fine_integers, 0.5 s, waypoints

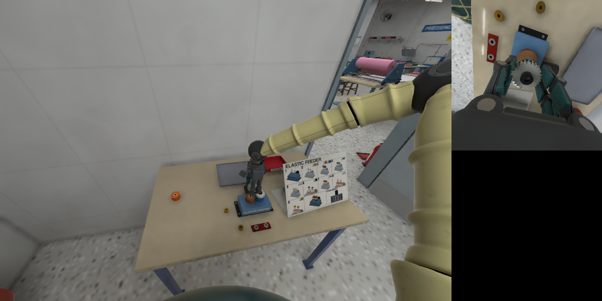R 652 -161 178, 0 0 -100, 99 16 0, 48. Camera 138 -3 785, 81 -3 -59, -4 -100 0
65207,-16138,17833,20340,23879,-28,4777

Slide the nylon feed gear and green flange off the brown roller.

65985,-20934,17178,20344,23888,-35,2961
